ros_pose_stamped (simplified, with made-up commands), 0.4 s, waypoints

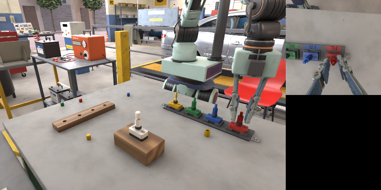R 394 411 945, 0 0 -100, -32 95 0, 24. Base. Camera 917 512 1201, -67 -63 -39, -68 73 -1
pose: {position: {x: 0.3937, y: 0.4111, z: 0.9452}, orientation: {x: -0.163, y: 0.987, z: -0.002, w: 0.002}}
gripper: {position: 0.0242}
base: {forward: 0.0000, left: 0.0000, turn_left: 0.000}

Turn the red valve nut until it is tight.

pose: {position: {x: 0.3937, y: 0.4110, z: 0.9452}, orientation: {x: -0.163, y: 0.987, z: -0.002, w: 0.002}}
gripper: {position: 0.0002}
